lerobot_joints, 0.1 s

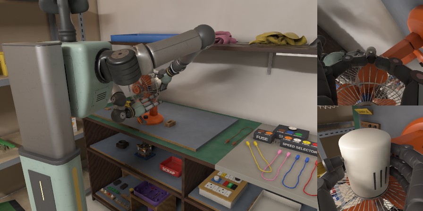R joints -66 138 47 96 -6 30 -94, 630 -72 1021, 18 79 -59, -11 -58 -81, 67, tips 0 -47 144, 23 36 146, 0 37 146, -23 38 146. L joints 83 -6 -127 110 -42 -106 120, 496 -122 930, 95 -31 -4, 19 68 -71, 9, tips 0 16 129, 23 -78 145, 0 -11 130, -23 -87 141. Torso joints 710. Base. Camera -673 -732 1369, 85 41 -31, 43 -90 -2
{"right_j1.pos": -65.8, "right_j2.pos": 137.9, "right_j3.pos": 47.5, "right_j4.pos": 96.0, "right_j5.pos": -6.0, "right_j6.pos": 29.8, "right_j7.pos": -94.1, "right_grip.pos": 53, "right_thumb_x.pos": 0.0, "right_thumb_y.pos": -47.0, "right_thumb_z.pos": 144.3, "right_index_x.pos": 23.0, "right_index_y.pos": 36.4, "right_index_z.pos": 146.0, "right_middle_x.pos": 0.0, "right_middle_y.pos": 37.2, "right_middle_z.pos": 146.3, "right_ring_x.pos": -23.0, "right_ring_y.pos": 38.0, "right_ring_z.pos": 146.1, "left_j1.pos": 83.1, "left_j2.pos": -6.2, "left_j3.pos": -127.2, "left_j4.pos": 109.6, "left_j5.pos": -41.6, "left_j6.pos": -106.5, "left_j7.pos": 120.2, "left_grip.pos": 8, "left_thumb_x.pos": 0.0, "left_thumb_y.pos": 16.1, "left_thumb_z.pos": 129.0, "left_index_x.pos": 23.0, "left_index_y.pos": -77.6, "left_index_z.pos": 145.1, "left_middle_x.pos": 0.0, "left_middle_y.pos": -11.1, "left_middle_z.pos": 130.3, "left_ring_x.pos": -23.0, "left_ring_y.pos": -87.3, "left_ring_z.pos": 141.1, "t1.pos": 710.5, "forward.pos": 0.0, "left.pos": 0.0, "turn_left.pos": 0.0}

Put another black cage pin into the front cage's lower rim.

{"right_j1.pos": -66.0, "right_j2.pos": 138.2, "right_j3.pos": 47.1, "right_j4.pos": 95.9, "right_j5.pos": -6.1, "right_j6.pos": 30.0, "right_j7.pos": -95.0, "right_grip.pos": 41, "right_thumb_x.pos": 0.0, "right_thumb_y.pos": 1.4, "right_thumb_z.pos": 129.7, "right_index_x.pos": 23.0, "right_index_y.pos": 12.1, "right_index_z.pos": 140.4, "right_middle_x.pos": 0.0, "right_middle_y.pos": 11.9, "right_middle_z.pos": 140.7, "right_ring_x.pos": -23.0, "right_ring_y.pos": 12.9, "right_ring_z.pos": 140.3, "left_j1.pos": 85.6, "left_j2.pos": -5.8, "left_j3.pos": -127.8, "left_j4.pos": 111.3, "left_j5.pos": -42.1, "left_j6.pos": -103.1, "left_j7.pos": 121.8, "left_grip.pos": 0, "left_thumb_x.pos": 0.0, "left_thumb_y.pos": 2.1, "left_thumb_z.pos": 119.9, "left_index_x.pos": 23.0, "left_index_y.pos": -77.7, "left_index_z.pos": 145.0, "left_middle_x.pos": 0.0, "left_middle_y.pos": 12.0, "left_middle_z.pos": 113.5, "left_ring_x.pos": -23.0, "left_ring_y.pos": -89.0, "left_ring_z.pos": 140.4, "t1.pos": 710.1, "forward.pos": 0.1, "left.pos": -0.1, "turn_left.pos": 0.0}
